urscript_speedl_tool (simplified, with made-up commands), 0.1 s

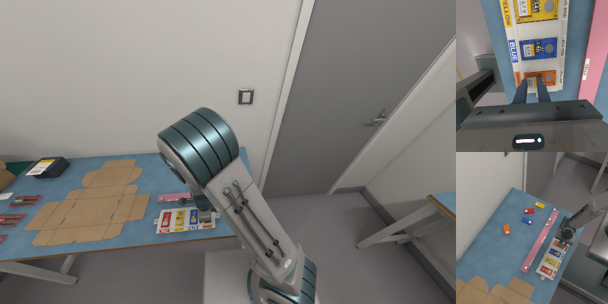R -96 697 308, -1 100 0, -10 0 100, 20. Base. Camera 733, 0 68 73, 100 0 0

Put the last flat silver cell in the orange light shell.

speedl(in_tool([0.000, -0.001, 0.021, 0.00, 0.00, 0.00]), a=5)
rq_move(214)
set_base([0.000, 0.000, 0.00])
